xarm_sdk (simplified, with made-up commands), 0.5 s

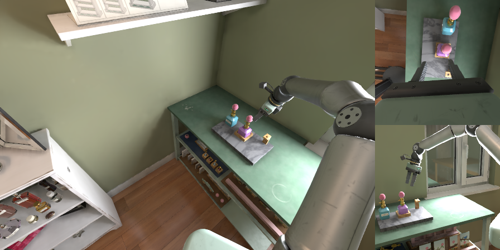R 695 81 251, 16 29 -94, 94 -34 6, 54. Base. Camera 6 182 795, 64 27 -72, 39 -92 0
arm.set_servo_cartesian([694.6, 81.1, 251.4, 176.4, -18.8, 71.5])
arm.set_gripper_position(420)
base.move(0.0, 0.0, 0.0)

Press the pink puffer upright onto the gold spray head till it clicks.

arm.set_servo_cartesian([693.1, 80.1, 252.9, 176.5, -18.8, 71.4])
